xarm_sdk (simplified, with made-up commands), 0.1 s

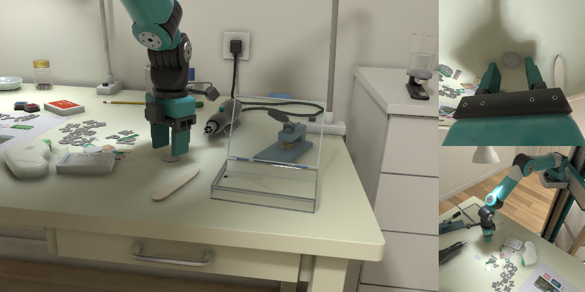R 701 241 771, 0 0 -100, 17 -99 0, 48. Camera 281 -455 1076, 58 74 -35, 79 -61 3
arm.set_servo_cartesian([701.3, 240.6, 770.7, -179.9, 0.0, 9.9])
arm.set_gripper_position(434)

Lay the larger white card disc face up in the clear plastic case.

arm.set_servo_cartesian([701.7, 240.9, 762.1, -179.9, 0.0, 9.8])
